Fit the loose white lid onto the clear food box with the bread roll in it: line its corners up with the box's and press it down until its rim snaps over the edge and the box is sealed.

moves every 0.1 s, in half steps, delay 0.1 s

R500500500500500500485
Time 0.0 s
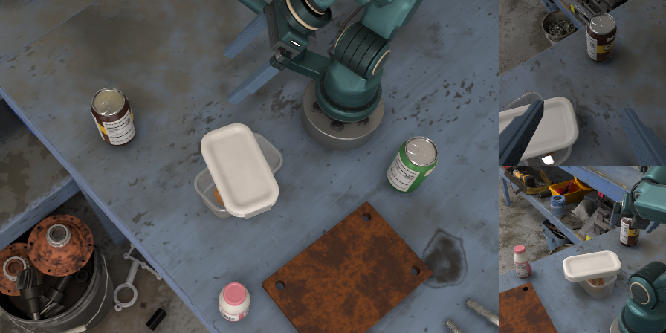C565 R498682365439578486493512599080

R504506485498502493500
R509514464493504484500
R517526434488508470500
R525536409486516457500
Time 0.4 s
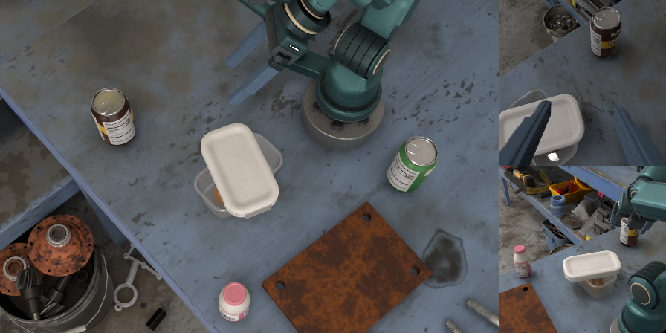C565 R499683362443581485495514599065

R531544396483524448500
R533546390483532445500
R531546392483540448500
R529544397484546451500
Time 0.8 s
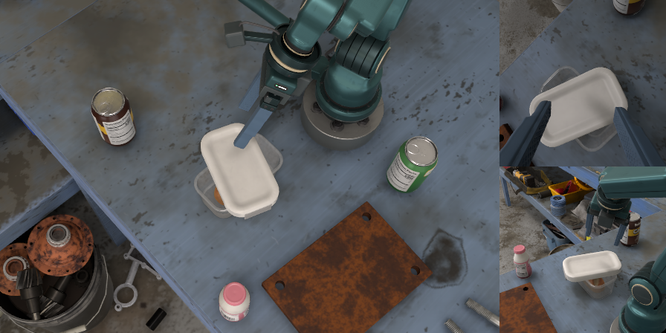C565 R503690345465592484514522597065

R527542406485550455500
R524540416486552457500
R521538427486554460500
R519536435485556462500
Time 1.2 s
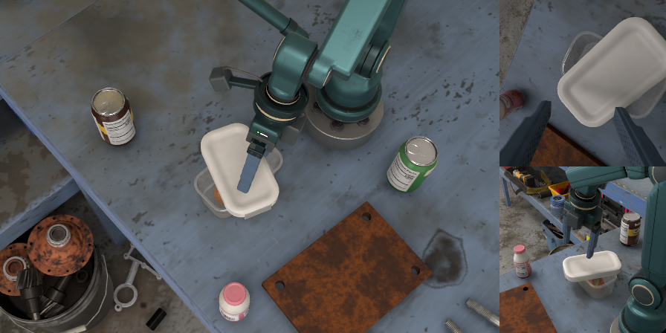C565 R507697331485598484545521587065

R516534446486558463500
R514532455491560464500
R511528468492558465500
R509526476494556469500
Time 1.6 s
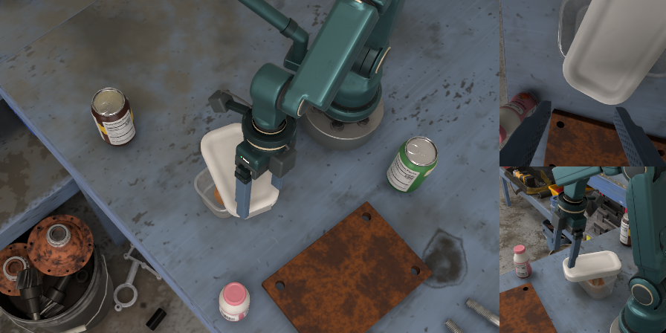C565 R510702322500598480574514566065

R505522484494548472500
R503518490496542476500
R502512494498528483500
R501508498499516492500
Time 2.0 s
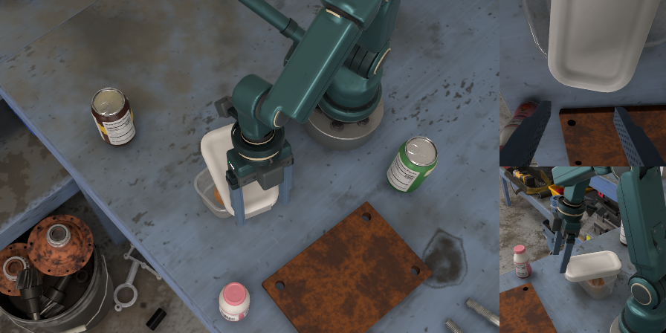C565 R511706319509597476590502543065

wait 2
R500500500
hold
R500502500
R500514503
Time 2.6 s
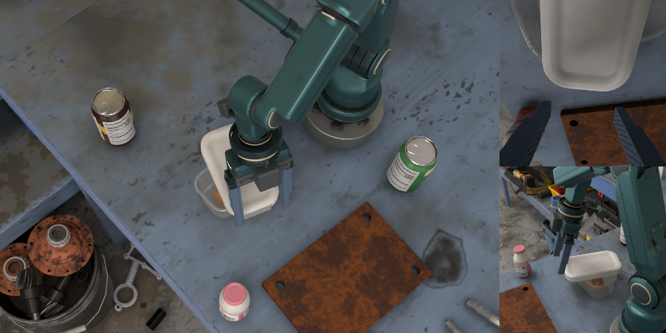C565 R511707319510596476592500539065

R499528504
R499540504
R499542504
R499538504
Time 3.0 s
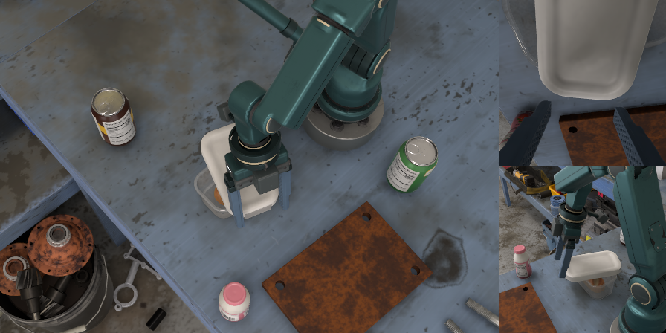C565 R511711320510596476592500539065

R499530504
R499518502
hold
hold
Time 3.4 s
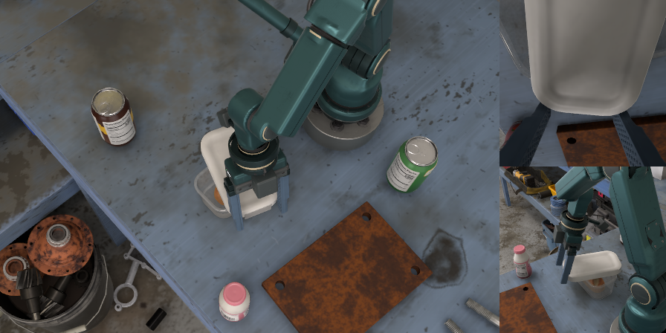C565 R511716320510596476592500539065

hold
R500500500501500498493
hold
R500500500500500500493
hold
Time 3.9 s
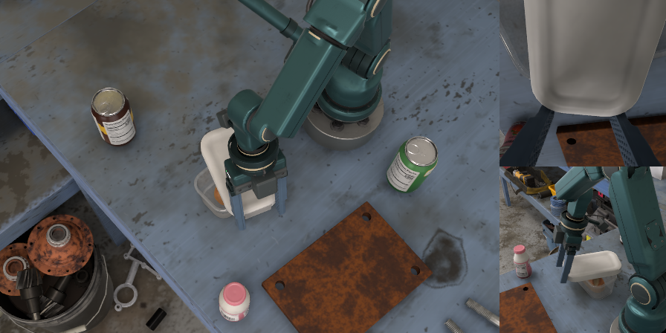C565 R511716320511597476592500539058

R500500500500500500493
hold
R500500500500500500493
hold
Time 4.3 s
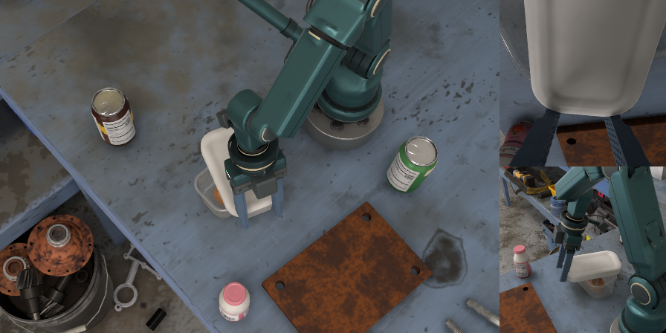C565 R511716320511596476592500539046

R500500500500500500493
R500500500500500500504
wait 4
R497482500500504500500
R493466497500510500500
R484460495498522499500
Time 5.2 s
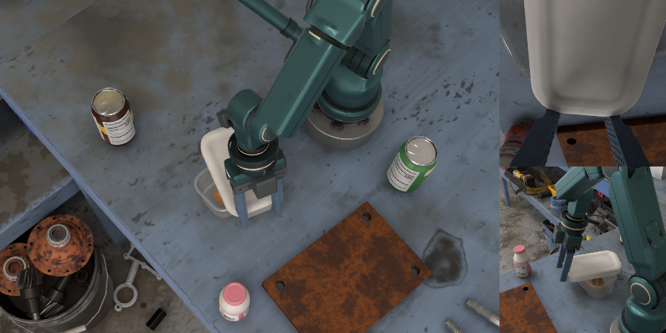C565 R511715320510596476592500539045

R475466493497532497500
R469476493498540496500
R467482493498544496500
R465486495498546496500
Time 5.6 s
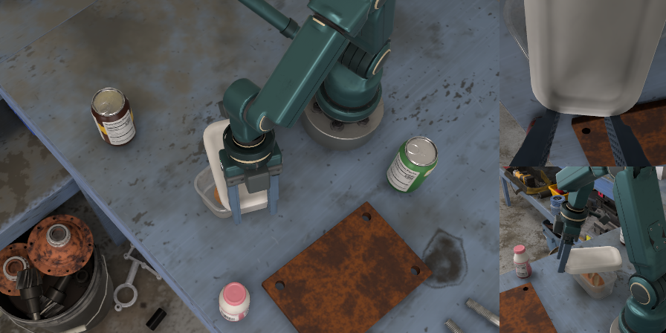C565 R507710319508596473597499525045

R466490498497546497500
R463492501497546497500
R463494504497546497500
R463496504497546497500
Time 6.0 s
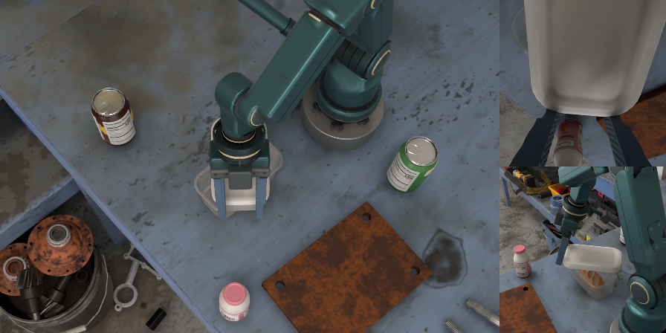C565 R502708319503596471600497499045

R464498507497546497500
R464498509497546497500
R466500511497546497500
R467502515497546497500
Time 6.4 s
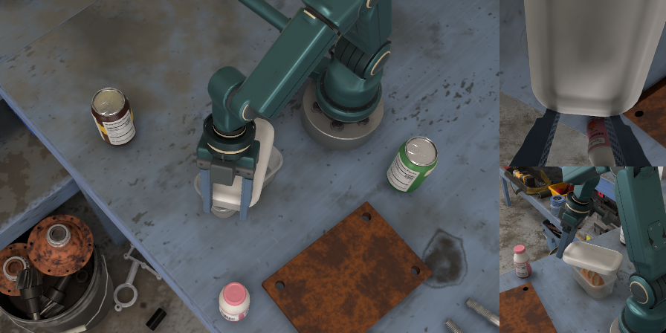C565 R496707320496595469596495474045

R468502518498546496500
R469504519498546496500
R469504519498544496500
R472506519497542497500
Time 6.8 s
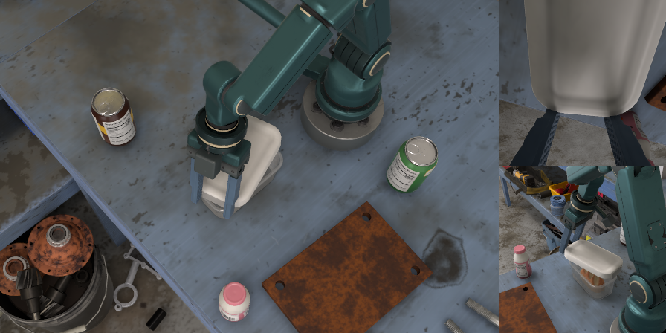C565 R491707322490595470586493450045

R476506519497538497500
R480506518497532497500
R486504514498526499500
R491504508
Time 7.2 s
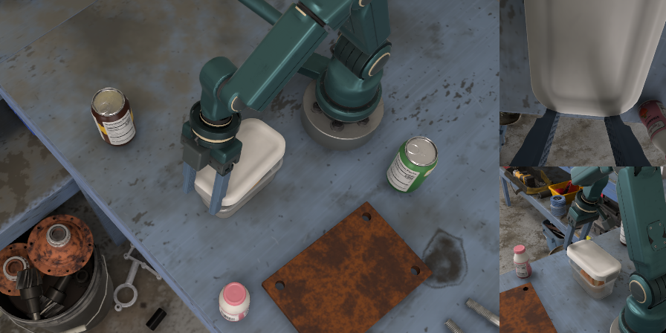C565 R487708325485594471573490432045

hold
hold
R500500500
hold
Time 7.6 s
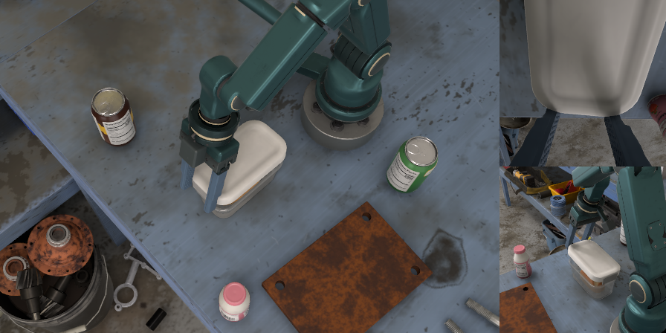C565 R485709326483594471568490427045

hold
R500510500
R500522500498500499500
R500528500
R500526500
R501518498
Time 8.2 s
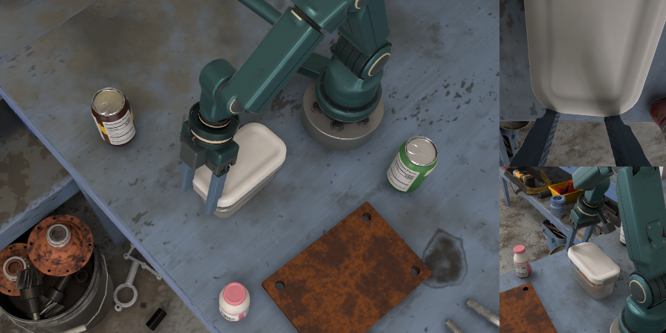C565 R485711326484594471568489428045

R504510495
R502506494502500501500
R501506493504500501500
R499510494509500502500
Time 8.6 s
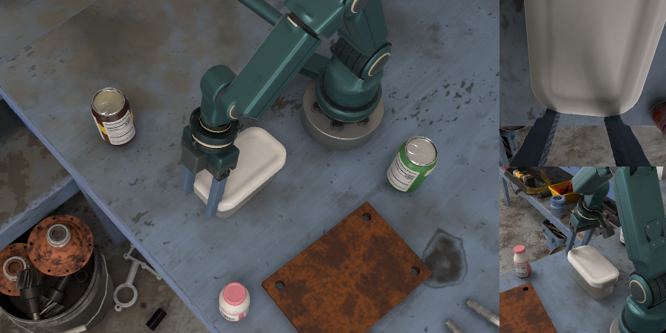C565 R486714326484594471568489428045

R498514496513500503500
R498518496516500503500
R500518497516500505500
R500514497
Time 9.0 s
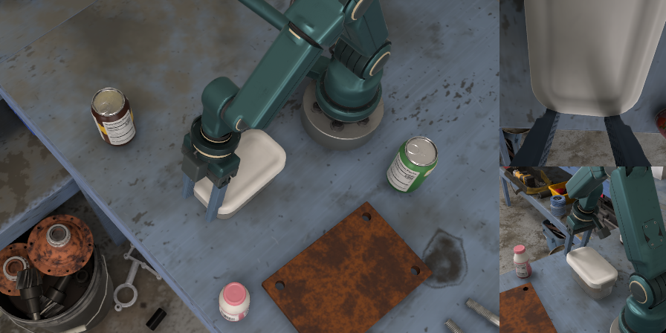C565 R486716325483596477568495427045

hold
hold
R500500500
hold
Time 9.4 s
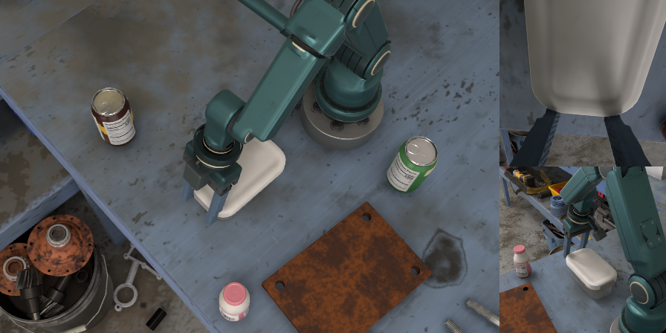C565 R485718324481596481568500427045

hold
R500500500501500498519
hold
hold
hold
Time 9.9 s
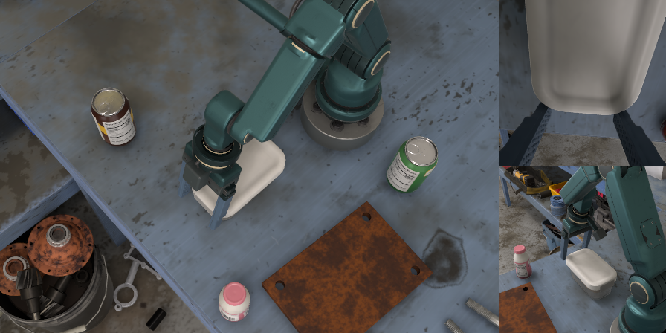C565 R485717324481597482568500427064

R502486501
R502462501
R514448514
R538452536
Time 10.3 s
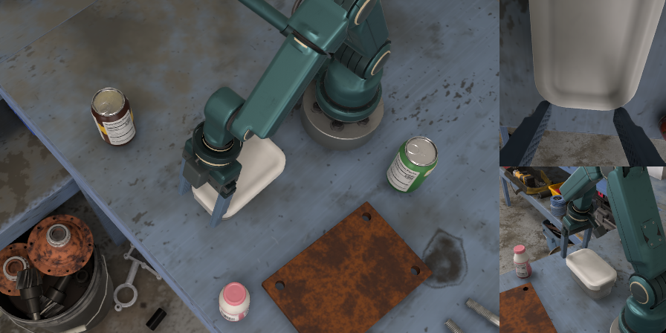C565 R486714325481597482568500427064

R560470554
R571490565
R566506561
R555518550
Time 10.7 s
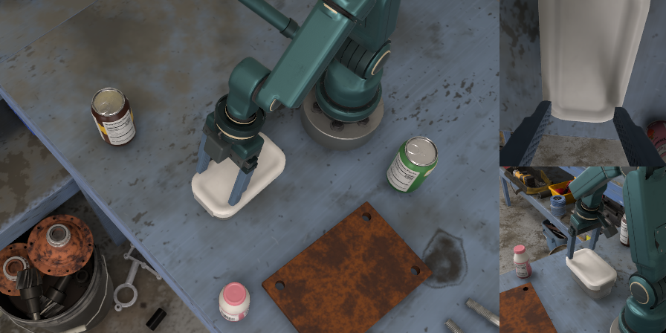C565 R495709333481596482568500427064

R538522533
R520524519
R508524509
R503522503
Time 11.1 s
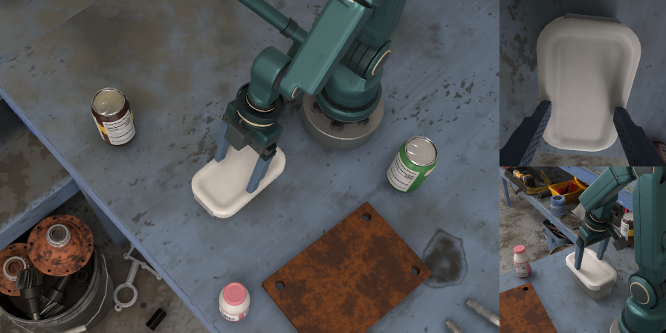C565 R500713338481596482568500427064

R503528503
R502532501
R502534501501500498500
hold
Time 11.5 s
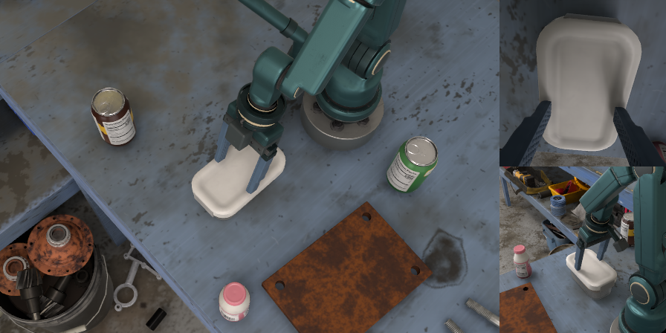C565 R500713338480596481568500427064

R503522503
R503502503
R503478503
R503454503
